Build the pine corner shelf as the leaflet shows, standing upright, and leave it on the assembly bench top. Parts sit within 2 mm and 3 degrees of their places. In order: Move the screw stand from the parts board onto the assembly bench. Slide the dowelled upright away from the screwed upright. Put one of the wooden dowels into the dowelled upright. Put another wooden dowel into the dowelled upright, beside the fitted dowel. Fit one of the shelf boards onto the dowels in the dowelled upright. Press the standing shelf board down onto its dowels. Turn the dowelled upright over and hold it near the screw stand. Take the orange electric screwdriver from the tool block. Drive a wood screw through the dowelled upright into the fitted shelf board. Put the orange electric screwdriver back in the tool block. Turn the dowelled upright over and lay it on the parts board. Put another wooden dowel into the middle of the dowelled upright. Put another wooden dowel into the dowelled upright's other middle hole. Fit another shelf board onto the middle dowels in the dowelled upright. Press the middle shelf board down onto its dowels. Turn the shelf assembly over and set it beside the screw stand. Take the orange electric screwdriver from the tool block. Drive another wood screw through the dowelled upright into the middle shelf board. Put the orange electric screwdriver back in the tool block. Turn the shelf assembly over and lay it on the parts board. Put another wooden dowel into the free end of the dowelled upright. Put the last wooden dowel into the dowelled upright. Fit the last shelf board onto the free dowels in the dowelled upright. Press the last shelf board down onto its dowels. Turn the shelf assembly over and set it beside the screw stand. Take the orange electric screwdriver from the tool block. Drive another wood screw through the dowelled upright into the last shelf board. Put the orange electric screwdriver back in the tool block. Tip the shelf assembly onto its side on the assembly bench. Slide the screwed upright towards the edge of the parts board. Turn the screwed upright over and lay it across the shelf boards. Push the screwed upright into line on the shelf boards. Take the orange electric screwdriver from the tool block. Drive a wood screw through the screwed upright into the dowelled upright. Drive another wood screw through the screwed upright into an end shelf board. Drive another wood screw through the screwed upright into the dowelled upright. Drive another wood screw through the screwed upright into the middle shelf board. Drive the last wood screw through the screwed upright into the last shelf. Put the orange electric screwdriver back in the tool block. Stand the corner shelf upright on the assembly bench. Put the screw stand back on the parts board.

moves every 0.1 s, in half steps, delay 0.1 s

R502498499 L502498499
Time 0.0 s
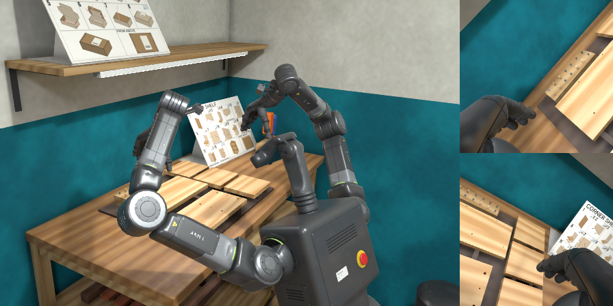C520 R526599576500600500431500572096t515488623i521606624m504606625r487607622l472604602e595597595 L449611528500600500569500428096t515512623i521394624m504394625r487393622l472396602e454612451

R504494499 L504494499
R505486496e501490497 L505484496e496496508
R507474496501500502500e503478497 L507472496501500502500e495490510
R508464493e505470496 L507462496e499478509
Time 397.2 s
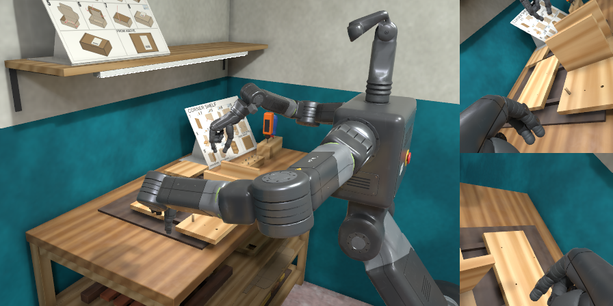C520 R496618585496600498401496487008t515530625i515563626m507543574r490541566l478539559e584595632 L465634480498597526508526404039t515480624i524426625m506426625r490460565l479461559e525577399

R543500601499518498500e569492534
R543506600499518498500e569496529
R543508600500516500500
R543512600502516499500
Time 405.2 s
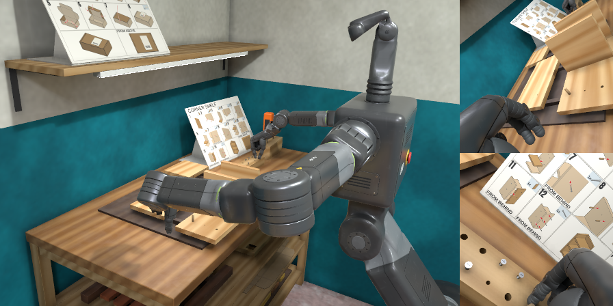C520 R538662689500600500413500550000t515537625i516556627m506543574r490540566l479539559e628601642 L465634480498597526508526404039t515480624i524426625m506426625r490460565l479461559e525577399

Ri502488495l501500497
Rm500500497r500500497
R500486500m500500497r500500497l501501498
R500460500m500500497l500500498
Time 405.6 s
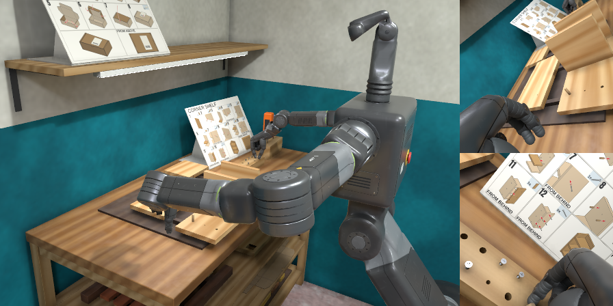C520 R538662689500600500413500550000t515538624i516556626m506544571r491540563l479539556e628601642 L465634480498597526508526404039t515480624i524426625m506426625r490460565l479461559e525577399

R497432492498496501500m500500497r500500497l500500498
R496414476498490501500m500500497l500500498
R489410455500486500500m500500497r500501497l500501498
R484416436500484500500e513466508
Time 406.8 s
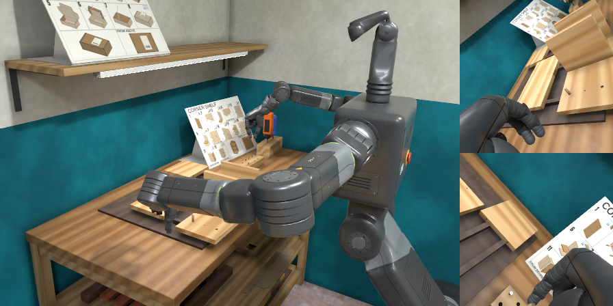C520 R528625650500600500403500525000t515538624i516556626m506545562r490542556l478542551e629591645 L465634480498597526508526404039t515480624i524426625m506426625r490460565l479461559e525577399

R473470397497484499500
R473472397498484501500e451496498
R473476395500484500500e444494496
R473480395500482500500
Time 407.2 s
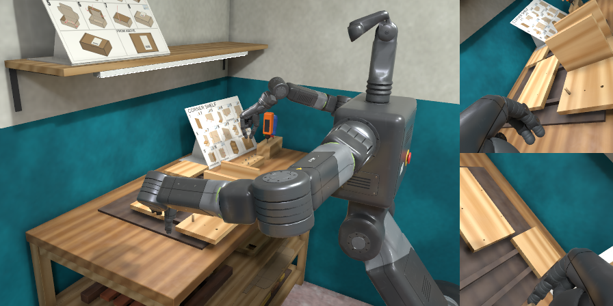C520 R522618628500600499401500513000t515538624i516556626m506545562r490543556l478542551e620591645 L465634480498597526508526404039t515480624i524426625m506426625r490460565l479461559e525577399

R474484393498482501500
R474484393498484501500
R474486393498484501500
R473492395500484500500
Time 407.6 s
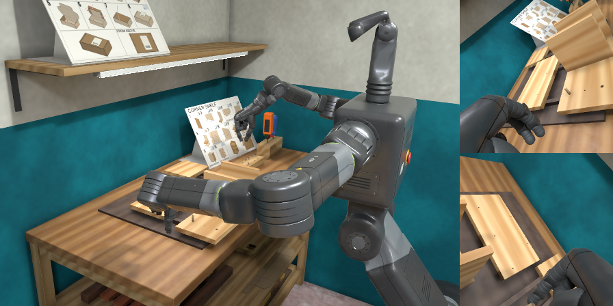C520 R516615605500600499400500501000t515538624i516556626m506545562r490543556l478542551e606591642 L465634479498597526508526404039t515480624i524426625m506426625r490460565l479461559e525577399

R474494395500482500500
R474498393500482500500
R474502393498484501500e422498459
R473506395498484501500
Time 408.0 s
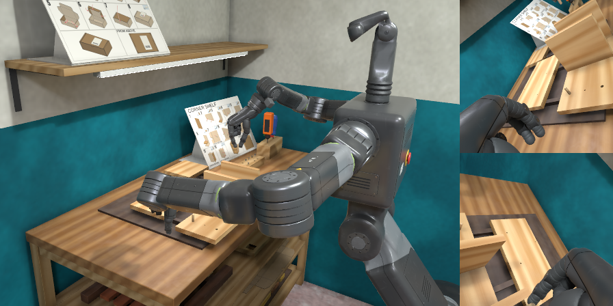C520 R510614582500600500401500488000t515538624i516556626m506545562r490543556l478542551e589592636 L465634479498597526508526404039t515480624i524426625m506426625r490460565l479461559e525577399

R474510395500484500500
R474516395500484500500
R474522395499484503500
R475532396499484503500
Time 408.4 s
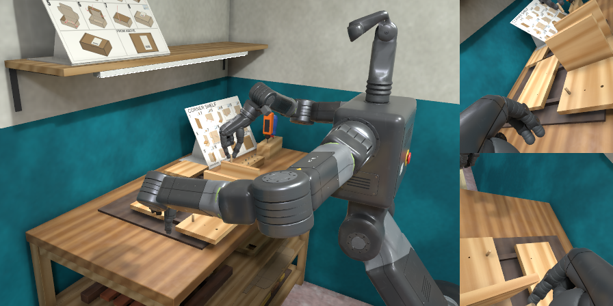C520 R504616560501600500403501477000t515538624i516556626m506545562r490543556l478542551e574593625 L465634479498597526508526404039t515480624i524426625m506426625r490460565l479461559e525577399

R477540402500482500500
R478550406500482500500
R481560414499484503500e465526442
R485574425499484503500
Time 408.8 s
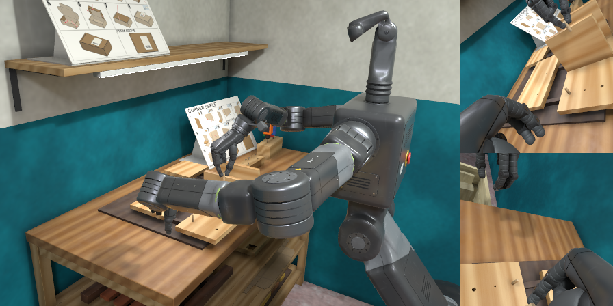C520 R499625538501600500406501465000t515538624i516556626m506545562r490543556l478542551e562597612 L465634479498597526508526404039t515480624i524426625m506426625r490460565l479461559e525577399

R486584441498484501500
R490588459498486501500
R496580476499488503500
R501568489501490502500
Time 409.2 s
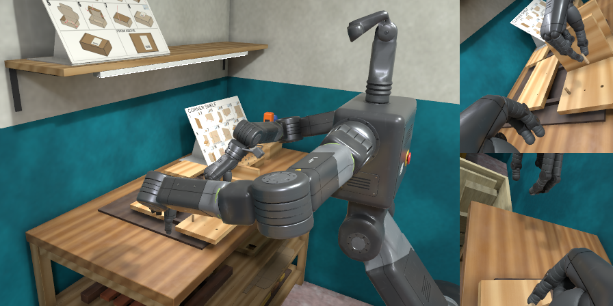C520 R495642525501600499411500454000t515538624i516556626m506545562r490543556l478542551e559605603 L465634479498597526508526404039t515480624i524426625m506426625r490460565l479461559e525577399

R502548499500494500500
R503524501
hold
hold
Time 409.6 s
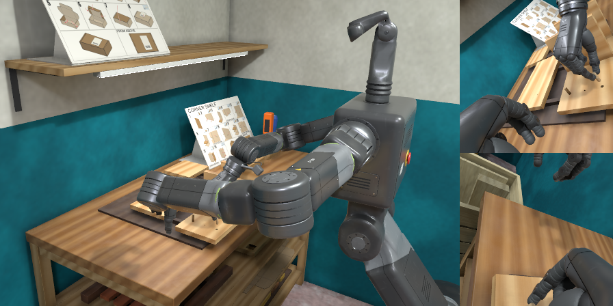C520 R495653523501600499413500450000t515538624i516556626m506545562r490543556l478542551e561611601 L465634479498597526508526404039t515480624i524426625m506426625r490460565l479461559e525577399

hold
hold
hold
R501496504
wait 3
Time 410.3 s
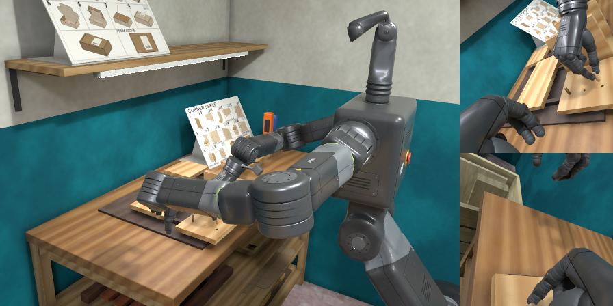C520 R495652524501600499413500450000t515538624i516556626m506545562r490543556l478542551e561611601 L465634479498597526508526404039t515480624i524426625m506426625r490460565l479461559e525577399

R504506501501500504500
R504516499501500508500
R504522499501500508500
R502520499502500506500
R503520501
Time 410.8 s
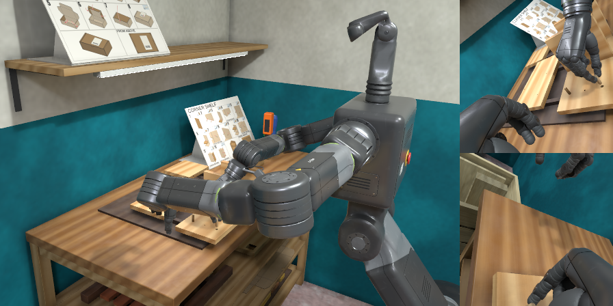C520 R495655523497600500413497450000t515538624i516556626m506545562r490543556l478542551e562613601 L465634479498597526508526404039t515480624i524426625m506426625r490460565l479461559e525577399

R503518501
R503512501
hold
hold
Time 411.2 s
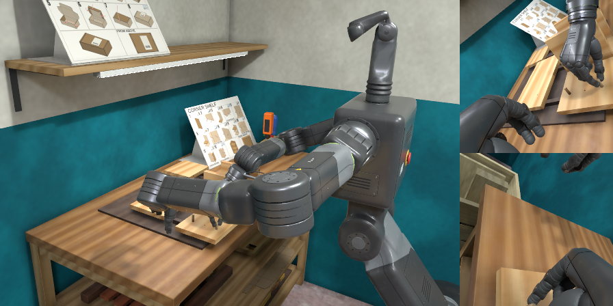C520 R495658524495600501413496450000t515538624i516556625m506545562r490543556l478542551e563614601 L465634479498597526508526404039t515480624i524426625m506426625r490460565l479461559e525577399

Rt502511497i501492498m500500501
Rt501499501i500506502m500497511r500499502l501499501
Rt501479503i500522503m499506540r500493523l502493512
Rt499465502i502535502m498539559r498515557l502498538
Rt500461499i502538498m498556550r497550563l497528555
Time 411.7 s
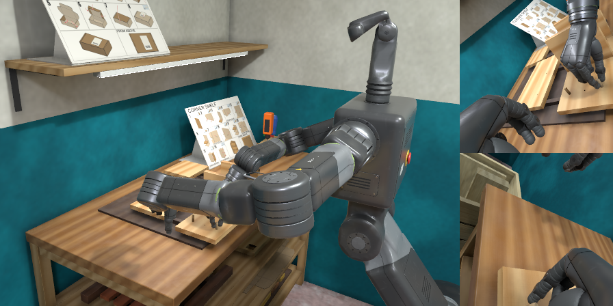C520 R495659523496600501413497450002t515534626i516563627m506541577r490540561l479539553e563615601 L465634479498597526508526404039t515480624i524426625m506426625r490460565l479461559e525577399

Rt500469496i503523497m499551523r497569542l489564541
Rt501480496i502511498m499526504r499553511l490561516
Rt500489497i503512497m500515499l496536496
Rr500507498l501511495
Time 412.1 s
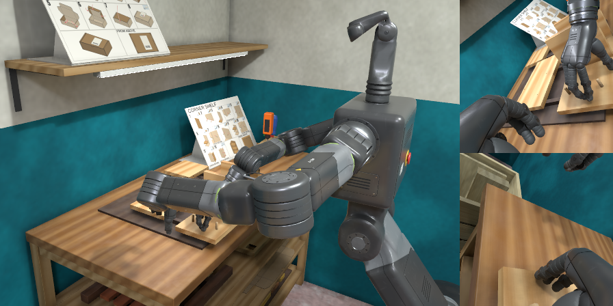C520 R495659523496600501413497450089t515493624i519595627m504598626r487599624l471590609e563615601 L465634479498597526508526404039t515480624i524426625m506426625r490460565l479461559e525577399

Rl502507496
Rl501506497
Rr500501500l500506497
hold
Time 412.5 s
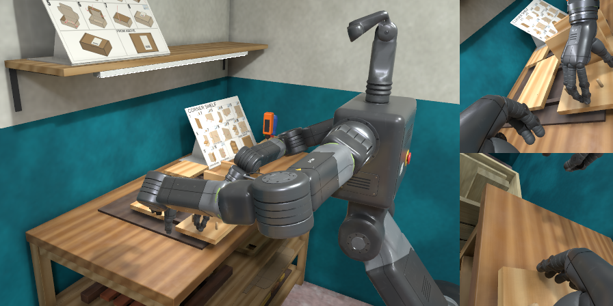C520 R495659523496600501413497450096t515488623i521606624m504606625r487606622l473601604e563615601 L465634479498597526508526404039t515480624i524426625m506426625r490460565l479461559e525577399

Rl499502499
hold
hold
R501472502t500506501i500498500m500498500r500498500l500499501e491482503
R501444502499500503500t500513501i500493501m500492500r500492500l501495503e488470508
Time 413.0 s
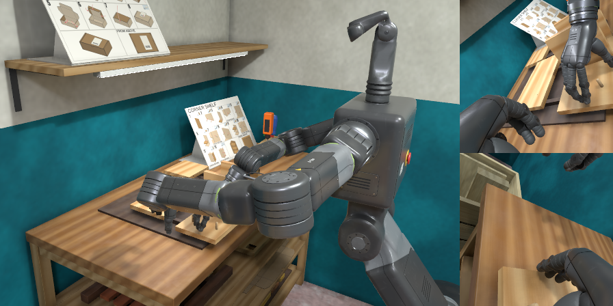C520 R495659523496600501413497450096t515488623i521606624m504606625r487607622l472604602e563615601 L465634479498597526508526404039t515480624i524426625m506426625r490460565l479461559e525577399

R503418508499506509500t500517501i500488501m500488500r500488500l501492504e490468514
R503408516497514516500t500514500m500488500r500489500l500492504e498472518
R500404532496518518500t500514500i500495498m500488500r500489500l500492504
R499406547496518518500t500514500i500493499m500488500r500488500l500492503
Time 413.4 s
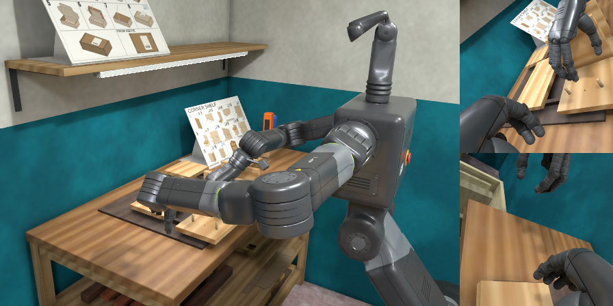C520 R495642525488599500411489456072t515506624i521593626m504594625r487594622l472596607e562609604 L465634479498597526508526404039t515480624i524426625m506426625r490460565l479461559e525577399

R497416565496518518500t500514500i500489500m500488500r500488500l501490502
R494428576496518520500t500506500i500487500m500488500r500488500l500488501
R492442587496518520500t500502500i500488500m500488500r500488500
R493454596496516520500t500501500i500489500m500495500r500495500l499495498
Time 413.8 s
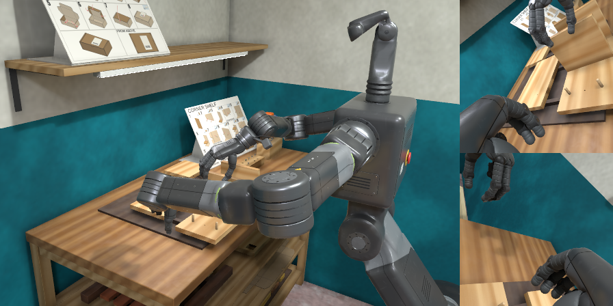C520 R493626539474597499408475469045t515519624i521580625m504579625r487580622l473581611e566604613 L465634479498597526508526404039t515480624i524426625m506426625r490460565l479461559e525577399

R491466603496518520500i500495500m500495500r500495500l500494499e553496556
R491478603496518518500t500502500i500496500r500497500l500496500e555500551
R489488603496518518500t500499500i500499500m499500500l500496500e560508545
R490494607496518520500t501510498i500493499m500498499
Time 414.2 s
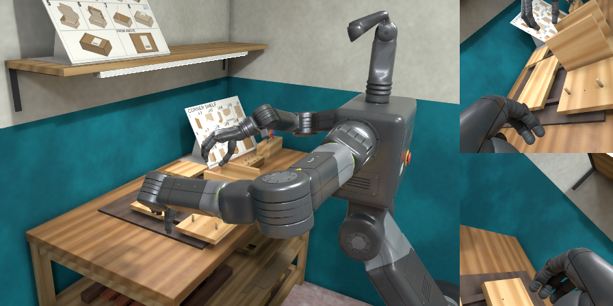C520 R490619560461592501410461481037t515520624i521572625m504572625r487573622l473575609e577604625 L465634480498597526508526404039t515480624i524426625m506426625r490460565l479461559e525577399

R490502607496518520500t500501500i500499500m500499500
R490510605496518520500t500508499i500496499m500497500
R489518603496518520500t499497501i500503500m500500501
R489524603496518520500
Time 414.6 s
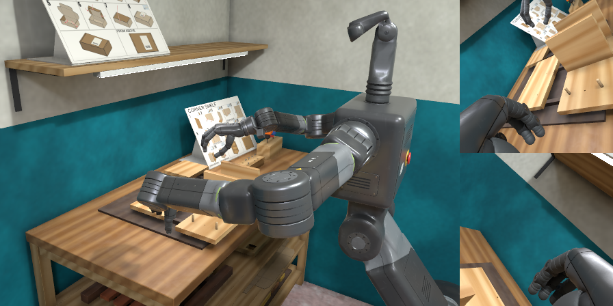C520 R487620583448585504415448494029t515525623i521569625m504571625r487572622l472573609e591608632 L465634479498597526508526404039t515480624i524426625m506426625r490460565l479461559e525577399

R490530601496518520500e553530505
R489538599496518520500
R491542596496518520500
R491548592496518520500
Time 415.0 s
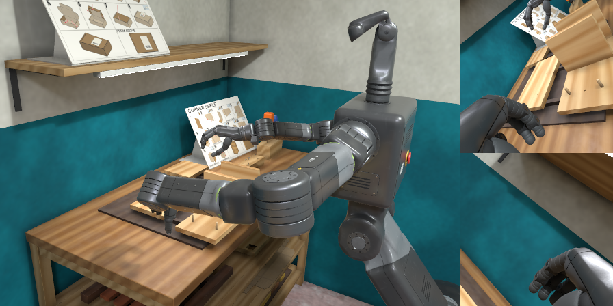C520 R484627604437577509423436506034t515522624i521571625m504571626r487572622l472573609e603615633 L465634479498597526508526404039t515480624i524426625m506426625r490460565l479461559e525577399

R490554588496518520500
R489562586496520520500
R491566579496520520500
R494572574496518520500
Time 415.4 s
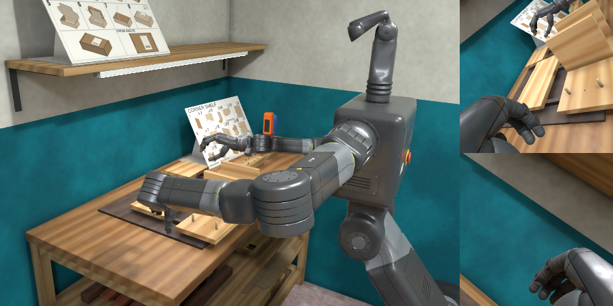C520 R482638623428568516435427518034t515522624i521571625m504572626r487572622l472573609e609627626 L465634479498597526508526404039t515480624i524426625m506426625r490460565l479461559e525577399

R493574566496516518500
R494570555498516518500
R497560541499514515500
R501554527497512510500
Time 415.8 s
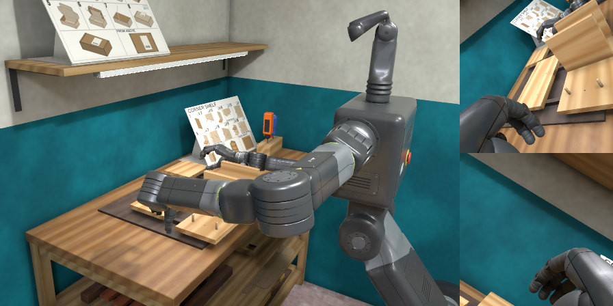C520 R480653636422559523447419526034t515522624i521571625m504572626r487572622l472573609e607644606 L465634479498597526508526404039t515480624i524426625m506426625r490460565l479461559e525577399

R501530515
hold
hold
hold
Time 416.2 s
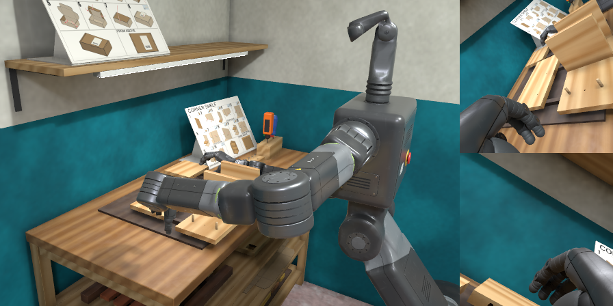C520 R480659638421557525450418529034t515522624i521571625m504572626r487572622l472573609e601650591 L465634479498597526508526404039t515480624i524426625m506426625r490460565l479461559e525577399

hold
hold
hold
R500498500
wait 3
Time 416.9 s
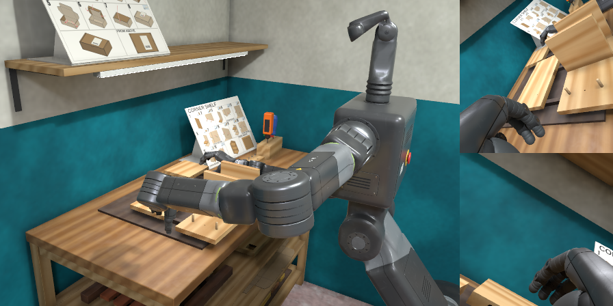C520 R479659638421556525451418529034t515522624i521571625m504572626r487572622l472573609e601650590 L465634479498597526508526404039t515480624i524426625m506426625r490460565l479461559e525577399

R496510506
R487522513
R482526515500502500500e448492461
R478522516
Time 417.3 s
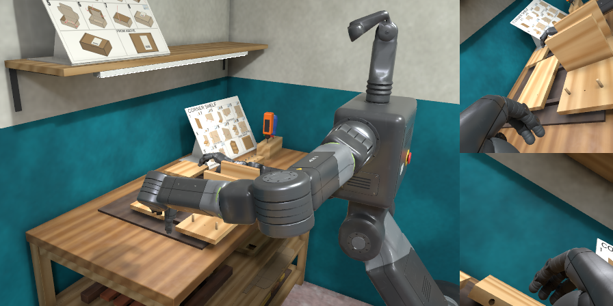C520 R478662640421556525451418529034t515522624i521571625m504572626r487572622l472573609e598650588 L465634479498597526508526404039t515480624i524426625m506426625r490460565l479461559e525577399

R474514517
R471508520
R472504518
R477500514e471478514
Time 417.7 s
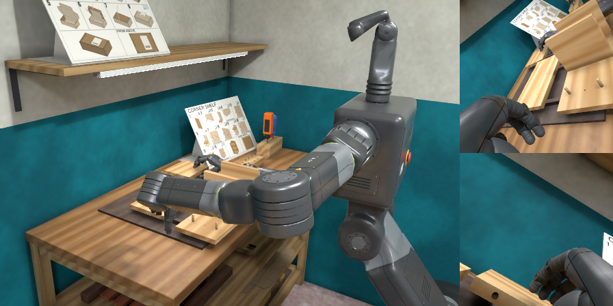C520 R472665643422556526451418529034t515522624i521571625m504572626r487572622l472573609e587646584 L465634479498597526508526404039t515480624i524426625m506426625r490460565l479461559e525577399

R489498510e487488513
hold
hold
hold
Rt501501500
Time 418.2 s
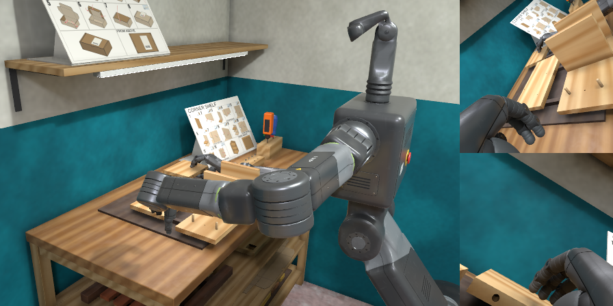C520 R469665645422557526451418529034t515522624i521571625m504572626r487572622l472573609e583643586 L465634479498597526508526404039t515480624i524426625m506426625r490460565l479461559e525577399

hold
hold
R503500501
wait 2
R502498499
Ri500499500m500496499r500497500l500497500
Ri500496500m500494499r500494500l500495500
Rt500499500m500495500l500495500
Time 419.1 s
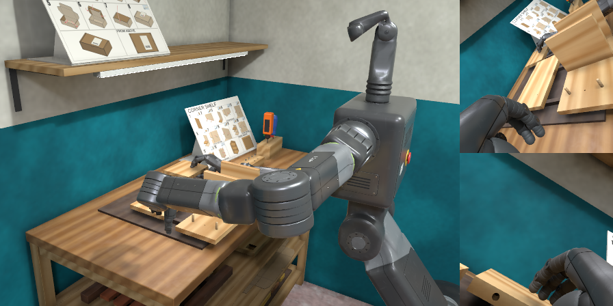C520 R469665644422557526451418529032t515523624i521571625m504570625r487571622l472572609e583643586 L465634479498597526508526404039t515480624i524426625m506426625r490460565l479461559e525577399

Ri500497500m500496500r500494500l500495500
Ri500497500m500496500r500494500l500495500
Ri500497500m500495500r500494500l500495500
Ri500496500m500495500r500494500l500495500
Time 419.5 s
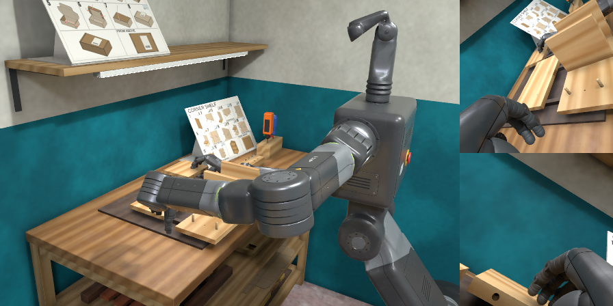C520 R469665644422556526451418529027t515522624i521566625m504564625r487563622l472565609e583643586 L465634479498597526508526404039t515480624i524426625m506426625r490460565l479461559e525577399

Ri500496500m500495500r500494500l500495500
Rm500501500r500499499l500495500
Ri500496500m500501500l500495500
Ri500496500l501495500
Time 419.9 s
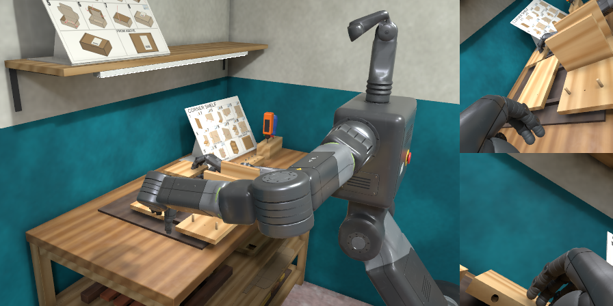C520 R469665644422556526451418529025t515521624i521562625m504561625r487560622l472559609e583643586 L465634479498597526508526404039t515480624i524426625m506426625r490460565l479461559e525577399

Rl501495500
Ri500496500l500496500
Ri500496500
Rt500507499i500499499m500498499l500503500
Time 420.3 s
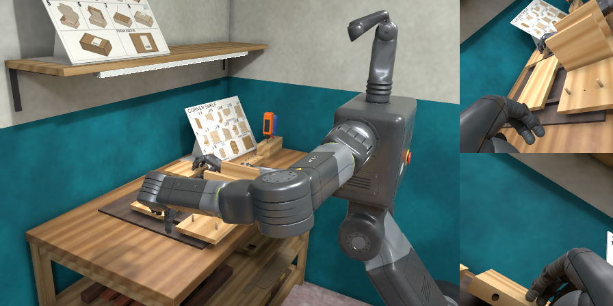C520 R469665644422556526451418529023t515522624i521559625m504562626r487560621l472554609e583643586 L465634479498597526508526404039t515480624i524426625m506426625r490460565l479461559e525577399

Rt501517496i500494497m500496498
Rt502526493i500490495m500494497r501498499
Rt502526492i499488496m501492497r501497499
Rm501490497r501496499
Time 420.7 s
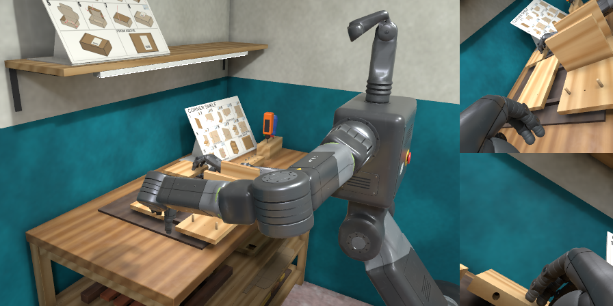C520 R470665644422556526451418529019t515526624i521558624m504563625r487561621l473557609e583643586 L465634479498597526508526404039t515480624i524426625m506426625r490460565l479461559e525577399

Rt502523493i499488496
Rm500490496
hold
hold
hold
